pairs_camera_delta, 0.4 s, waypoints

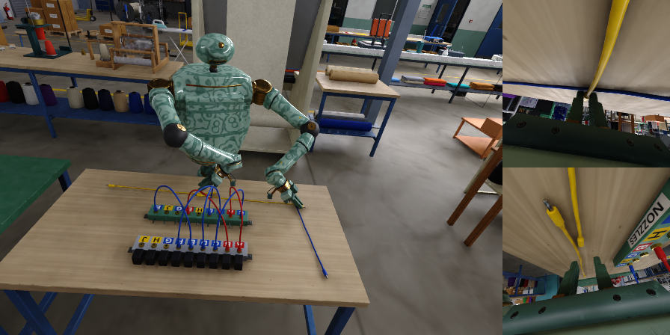R -240 93 1268, -76 57 31, 10 57 -81, 28. L 238 183 1296, 64 71 30, 21 -53 82, 12. Base. Camera 870, 9 -82 -56

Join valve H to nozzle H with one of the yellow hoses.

R: position x=-4 y=+1 z=-1 rotation rx=-0.4 ry=+6.4 rz=+4.3 | L: position x=+1 y=+4 z=+2 rotation rx=+0.0 ry=-0.2 rz=+0.3 grip=-11 | base forward=+0 left=+0 turn_left=+0.0
